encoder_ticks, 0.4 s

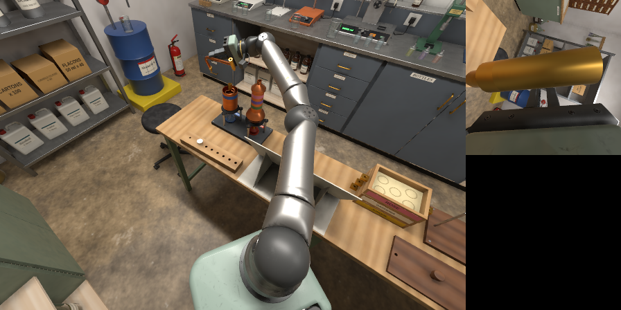R joints 44 86 107 43 143 -65 6, 806 -101 397, 52 79 -31, -13 43 89, 11. Torso joints 575. Base. Head -21 53. Camera 2 123 799, 56 -22 -80, -36 -93 0
2545,3026,3260,2542,3670,1307,2112,11,575,0,0,2048,1805,2649

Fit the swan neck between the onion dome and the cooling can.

2538,3049,3363,2373,3697,1138,2181,0,575,0,0,2048,1805,2649
